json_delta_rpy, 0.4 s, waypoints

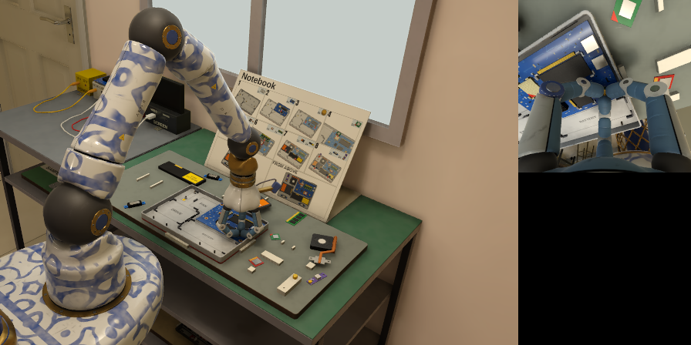R 461 -45 33, 0 -2 -100, -82 -57 1, 5, tips 0 -10 132, 8 6 133, -10 6 132. Base. Camera -360 -677 812, 70 51 -50, 61 -79 7

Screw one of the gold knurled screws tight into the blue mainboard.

{"arm": {"rotation": {"roll": -0.1, "pitch": -1.0, "yaw": -38.5}, "grip": 0.08, "thumb": {"thumb_x": 0.0, "thumb_y": 17.5, "thumb_z": -14.2}, "index": {"index_x": -22.0, "index_y": -15.0, "index_z": -26.0}, "middle": {"middle_x": 25.0, "middle_y": -14.1, "middle_z": -26.0}}, "base": {"forward": 0.0, "left": 0.1, "turn_left": 0.0}}
